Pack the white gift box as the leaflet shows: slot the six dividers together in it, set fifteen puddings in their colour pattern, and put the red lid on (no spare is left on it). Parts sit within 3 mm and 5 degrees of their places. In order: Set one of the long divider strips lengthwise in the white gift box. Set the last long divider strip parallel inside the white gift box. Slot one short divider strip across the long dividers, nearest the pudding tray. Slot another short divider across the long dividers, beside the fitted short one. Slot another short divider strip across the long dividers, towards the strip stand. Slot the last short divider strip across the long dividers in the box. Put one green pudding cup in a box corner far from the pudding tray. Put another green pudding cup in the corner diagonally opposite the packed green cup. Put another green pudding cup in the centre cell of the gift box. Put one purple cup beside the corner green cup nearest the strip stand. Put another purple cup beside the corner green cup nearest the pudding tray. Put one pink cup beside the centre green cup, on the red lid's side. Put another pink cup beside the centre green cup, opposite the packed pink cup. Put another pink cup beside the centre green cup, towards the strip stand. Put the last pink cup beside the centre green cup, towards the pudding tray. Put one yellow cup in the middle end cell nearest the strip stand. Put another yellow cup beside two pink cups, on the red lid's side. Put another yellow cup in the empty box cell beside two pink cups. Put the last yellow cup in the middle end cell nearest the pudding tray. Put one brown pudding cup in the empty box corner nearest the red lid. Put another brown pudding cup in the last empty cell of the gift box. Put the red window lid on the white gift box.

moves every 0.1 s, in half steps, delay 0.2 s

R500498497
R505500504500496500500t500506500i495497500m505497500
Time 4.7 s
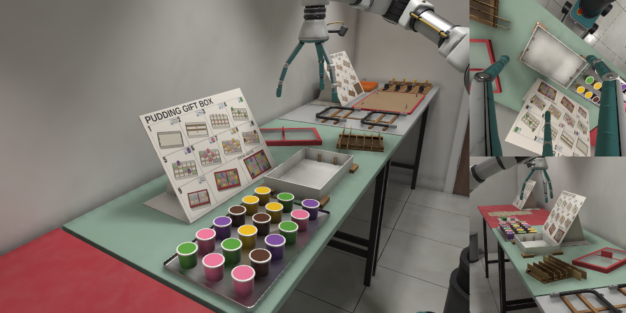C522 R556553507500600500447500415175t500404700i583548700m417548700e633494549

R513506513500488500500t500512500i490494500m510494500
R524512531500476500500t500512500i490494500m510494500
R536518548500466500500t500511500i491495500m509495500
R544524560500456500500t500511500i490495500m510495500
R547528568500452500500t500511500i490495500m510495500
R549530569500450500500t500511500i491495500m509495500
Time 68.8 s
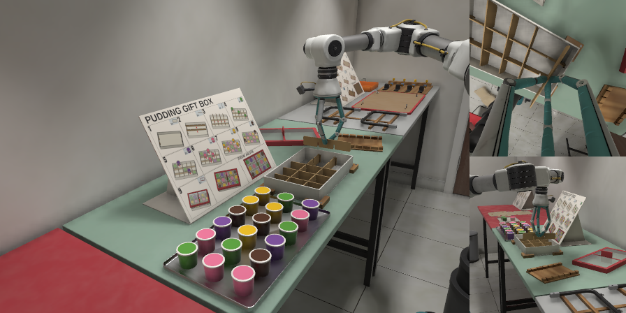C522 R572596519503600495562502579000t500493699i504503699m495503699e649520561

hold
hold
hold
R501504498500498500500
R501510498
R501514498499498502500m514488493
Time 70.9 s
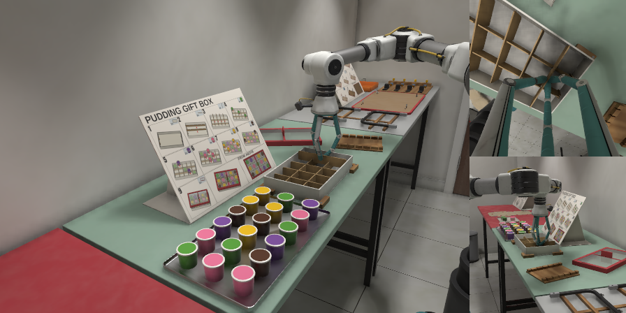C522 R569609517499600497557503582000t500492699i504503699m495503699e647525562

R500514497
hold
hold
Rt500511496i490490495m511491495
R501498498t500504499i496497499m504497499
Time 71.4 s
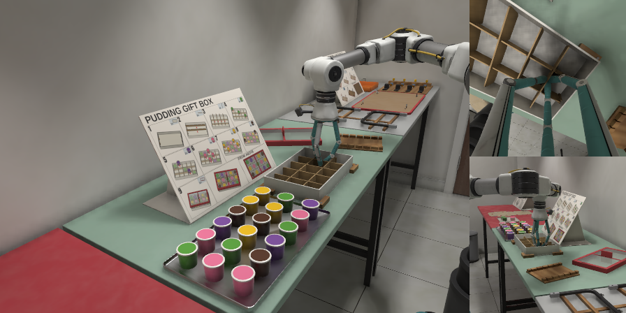C522 R569613517498600498557503582000t500492699i504503699m495503699e646526562

Rt500499500i501500500m499500500
Rt500499500i501501500m499501500
R500498497t500498500i502501500m498501500
R500494497t500498500i502501500m498501500
R500482497t500495500i506503500m494503500
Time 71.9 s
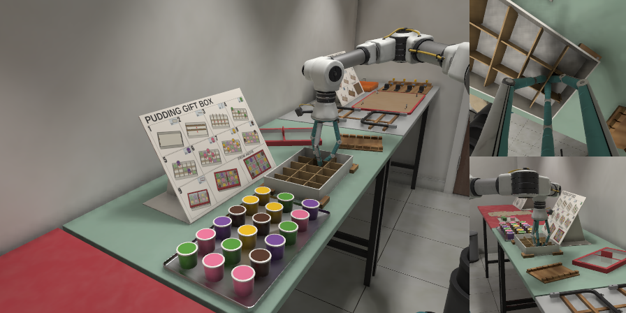C522 R569613517498600497557503582003t500490700i505504699m494504699e646526562

R500470497t500493500i508504500m492504500
R500460497t500495500
R500452497i504502500
R503442497501500498500
R503432497504500498500
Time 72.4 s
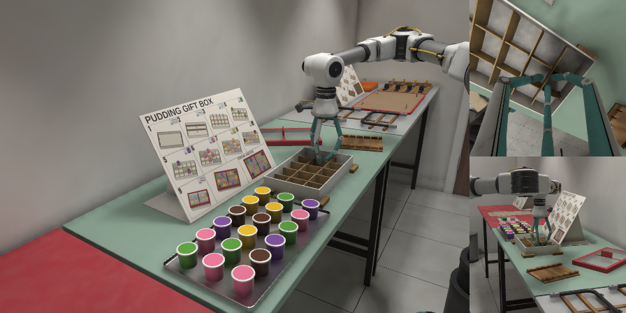C522 R569608517498600498557503582021t500483700i514508699m485508700e647525562

R500434497505500497500
R498442496
R500460497
hold
hold
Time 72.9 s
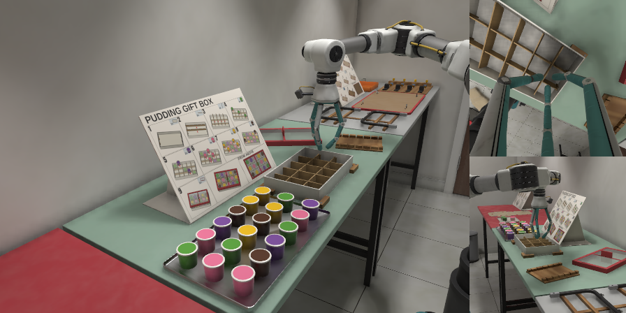C522 R569597517499600500557501582021t500483700i515509699m485508700e646520561

hold
hold
B500501500
B498508500
B495521500
B491536501
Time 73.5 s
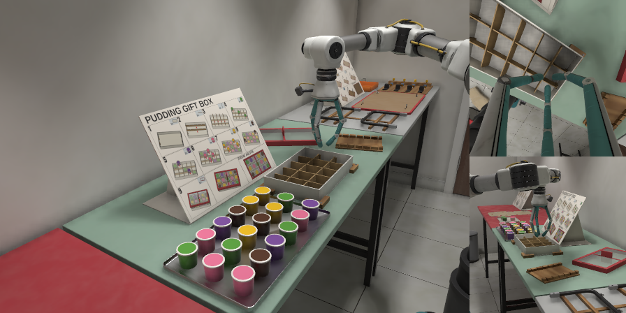C522 R569596517500600500557500582021t500483700i515509699m485508700e646520560

B488548501
B487556501
B486558501
B486555501
B488548501
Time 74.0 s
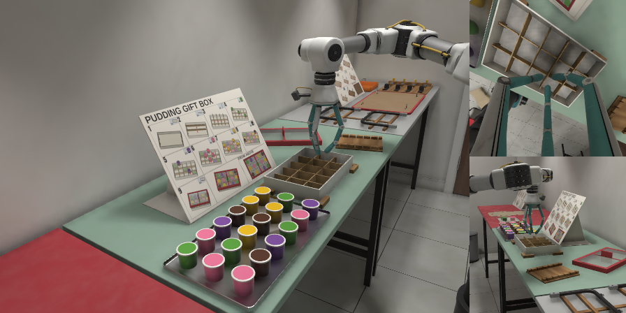C522 R561596494500600500557500582021t500483700i515509699m485508700e635519535

B491537501
B494523501
hold
hold
hold
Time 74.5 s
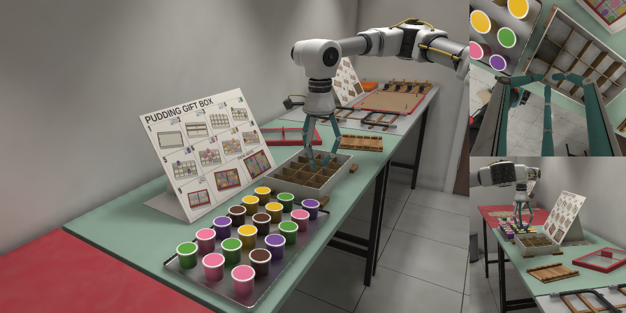C522 R554596473500600500557500582021t500483700i515509699m485508700e633520519

hold
hold
hold
hold
hold
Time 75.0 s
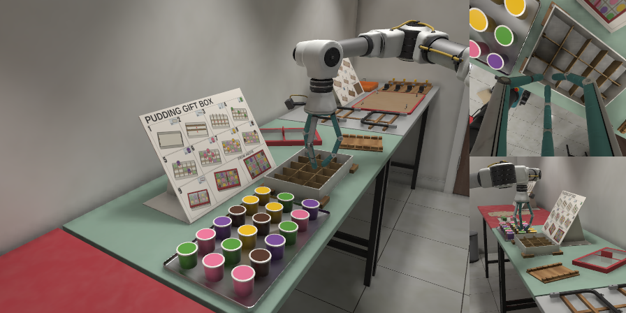C522 R555596476500600499557501582021t500483700i515509699m485508700e632520519

hold
hold
R487500484500492500500t500497500i503501500m497502500
R469502469500484500500t500491500i508504500m493505500
R446506446500472500500t500486500i512507500m488507500
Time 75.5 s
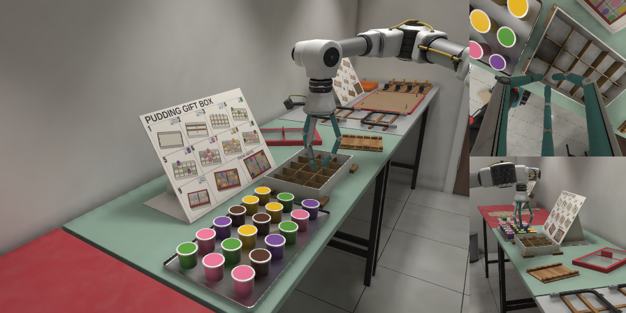C522 R555596475500600500556500583023t500482700i515509699m485509700e631520519

R426508429500464500500i510506500m490506500
R412510415500456500500t500494500
R407512408500452500500e381500454
R413512414502454501500
R426516424502460501500
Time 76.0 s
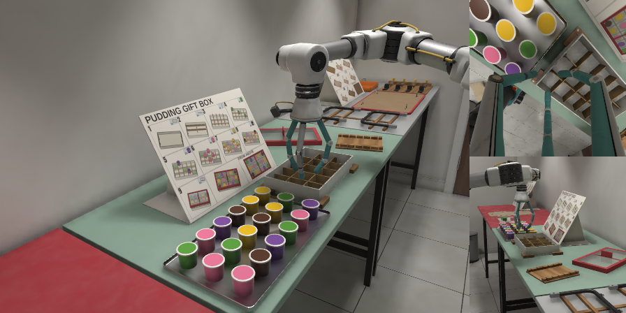C522 R543598464500600500538500592051t500468700i527516699m472516700e618520515

R447522445500472503500
R466526466499482502500
R483520483
R494512492
hold
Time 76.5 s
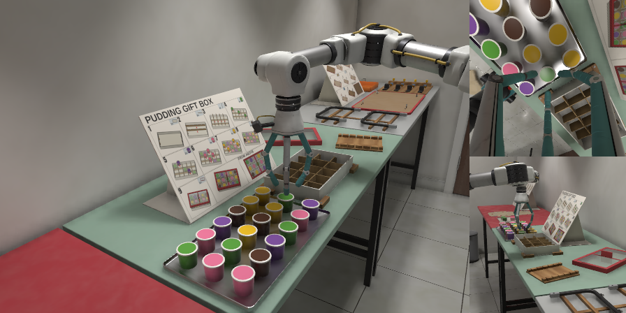C522 R530603452500600500516500599051t500468700i528516699m472516700e599521507

hold
hold
R501510498
R501522498
R501532498502498501500
R501532498
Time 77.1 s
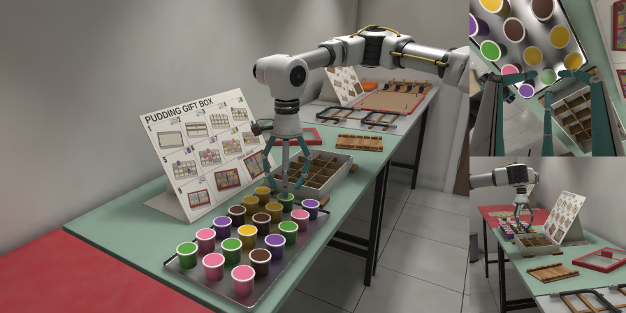C522 R530604452500600500516500599051t500468700i528516699m472516700e599522507

R500524497
hold
R500504497
Rt500504500i498499500m503498500
Rt500506500i496498500m504497500
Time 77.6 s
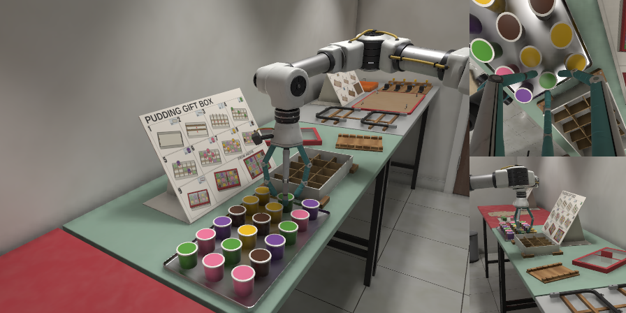C522 R530609452500600500515500599051t500468700i528516699m472516700e599525507

Rt500506500m504497500
Rt500506500i496498500m505497500
Rt500501500i496498500m501500500
Rt500502499i499499499m502499499
Rt500506498i494496498m507495498
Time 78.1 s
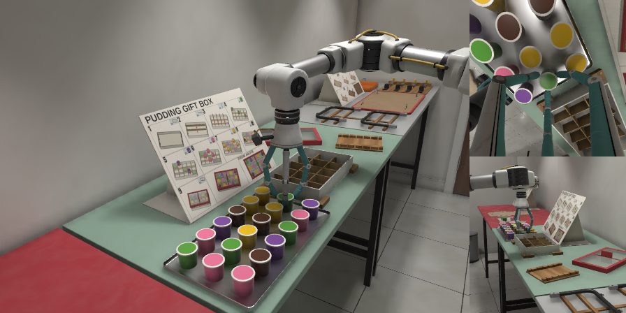C522 R530609452499600500515500599042t500474700i524514700m476514700e599525507

Rt500509497i491495497m510493497
R501494498t500507498i492495498m509494498
R501474498t500508498i491494498m509494497
R501448498i490493498m511493497
R509414505501502498500t500508498i490493497
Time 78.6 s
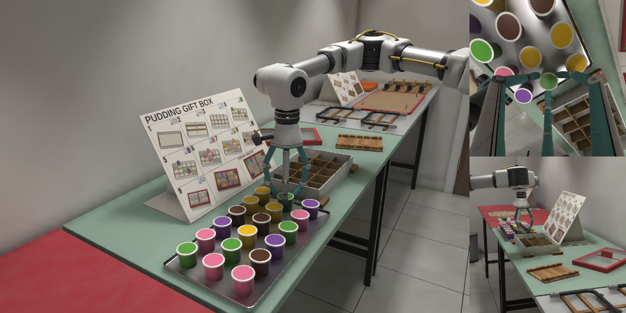C522 R530609452500600500515500599040t500475699i523514699m477514699e599524507

R519396518e526452506
R544412547501506496500e554462522
R569444577502508494500e587476540
R591474600502510491500e606496548
R600490611502510491500e620506550
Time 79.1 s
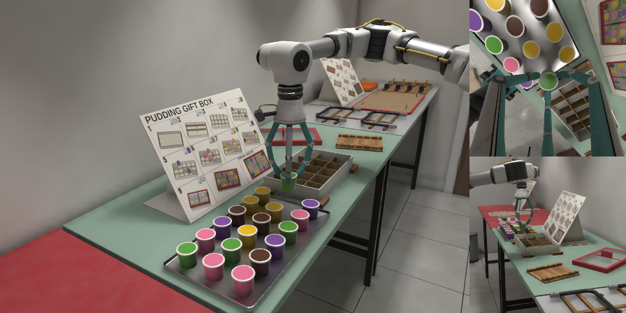C522 R535593458501600501518499598040t500475699i523514699m477514699e606517510

R602496612502510491500e624512545
R602498615503510490500
R602500615503510490500
R602500615503512490500
R603500613503512490500
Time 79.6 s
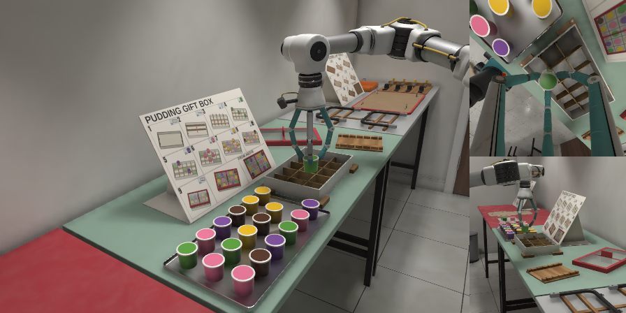C522 R555593481506600502524497597039t500475699i523514699m477514699e630519519

R603498613503512490500e619516511
R603498613503510490500
R599502612502510491500
R588514598504508493500
R569530579502508494500
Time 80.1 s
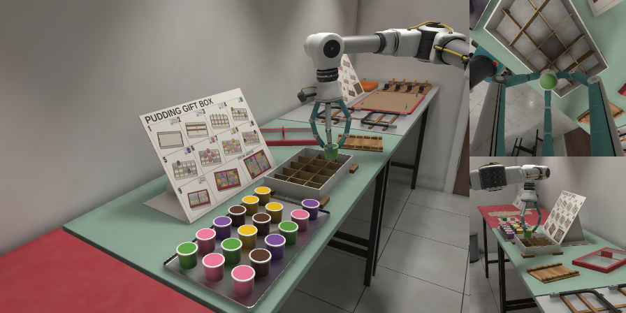C522 R573593501512599502530494595039t500475699i523514699m477514699e648522521

R545546549
R522556524
R508554506
R500546500i489494497
R500530497
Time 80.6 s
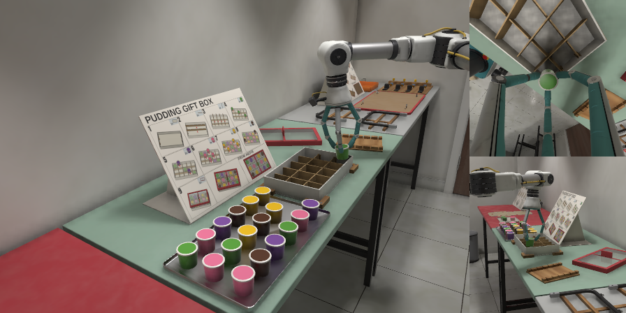C522 R584602514515599502534493594039t500475699i523514699m477514699e661527521

hold
hold
hold
hold
R500506497
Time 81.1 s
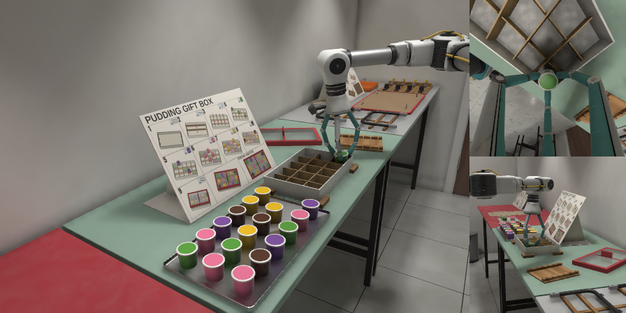C522 R584606514515599503534492594039t500475699i523514699m477514699e661528521

R501512496t500506499i492495498m509495498
R501512496t500502499i497498499m503498499
Rt500499500i501500500m499500500
Rt500499500i501501500m499501500
R500498497t500498500i502501500m498501500
hold
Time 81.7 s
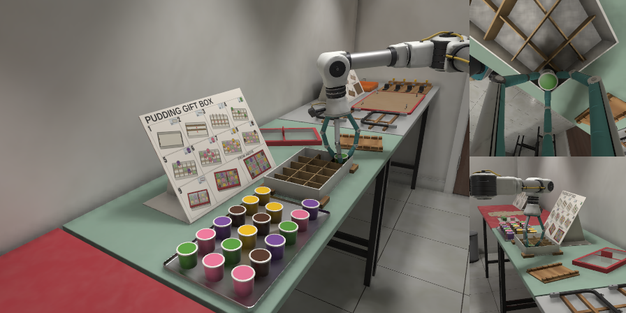C522 R584608514515599503534492594042t500474699i524514699m476514700e661529521

hold
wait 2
R500486497i499500500
R500472494t500497500i501501500m498501500
R493454484500502500500t500496500i502501500e490482499
R483444465500508500500m498501500
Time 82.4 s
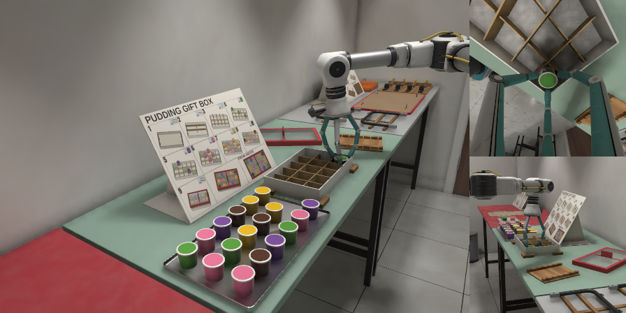C522 R584608514515599503534492594045t500472699i526515699m474515700e661529521

R463454432500516503500
R445470401499524504500i501500500
R432486379500530506500t500499500
R424494367499534504500e408484501
R422498363500534506500e399482496
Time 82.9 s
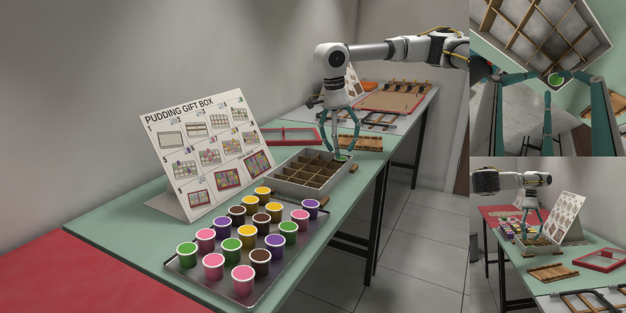C522 R578600504514599501542493590051t500468699i528516699m472516700e653525521

R423498362499534507500e396484490
R425498360499534507500e394488486
R425498360499534507500e387484478
R423498362499536507500
R423498362502536507500
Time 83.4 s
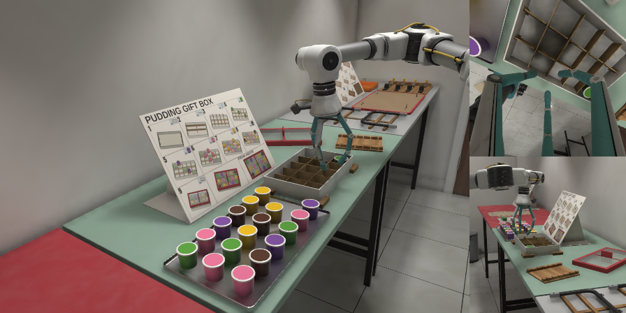C522 R562599478510599499562494579052t500468699i528516699m472516700e631521519

R425498360502536507500
R425498360502534507500
R422500360501534508500e379488439
R423498362501534508500e382488432
R423498362502534507500e383486422
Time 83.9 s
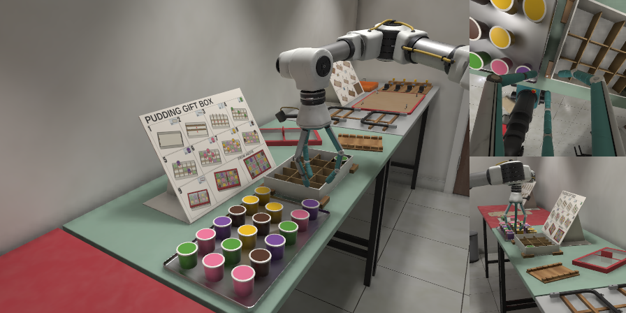C522 R547600451506600499578496562052t500468699i528516699m472516700e605518510

R425498363502534507500e388488416
R431500371502530507500e398490413
R439504386502528504500e412492418
R456514416502520504500e438502440
R471522447
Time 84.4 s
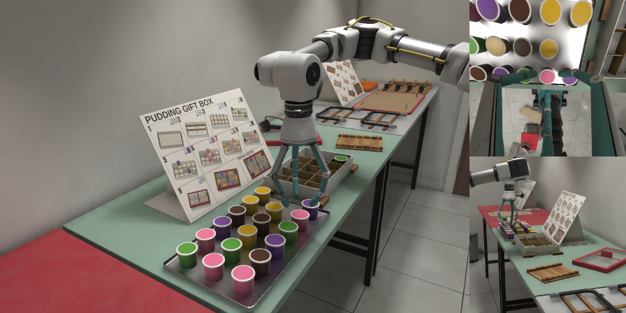C522 R532600426502600500590499543052t500468699i528516699m472516700e583515493

R486520473500506503500
hold
hold
hold
hold
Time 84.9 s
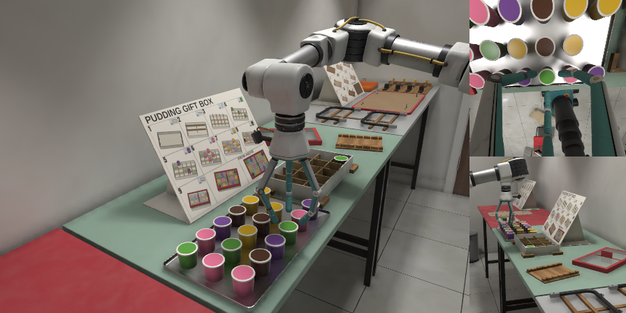C522 R527603417501600500593499536052t500468699i528516699m472516700e578516488

hold
hold
R500500497
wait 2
R501510496
R501522496
R501532496
R500534494
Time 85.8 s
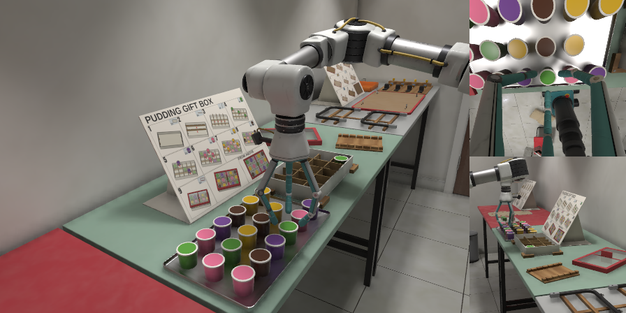C522 R527604417500600500593500536052t500468699i528516699m472516700e578516488

R500524497
hold
hold
Rt500502500i498499500m503499500
Rt500507500i496497500m505497500
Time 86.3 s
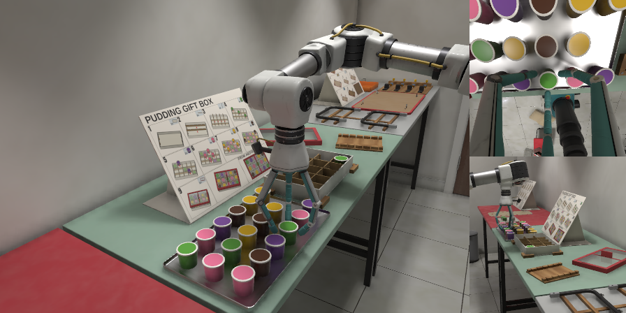C522 R527609417500600500593500536052t500468699i528516699m472516700e577519487

Rt500509500
Rt500504500i496498500m504497500
Rt500499500i499500500m501500500
Rt500503499i494497498m506497498
Rt500508498i489494497m511494497
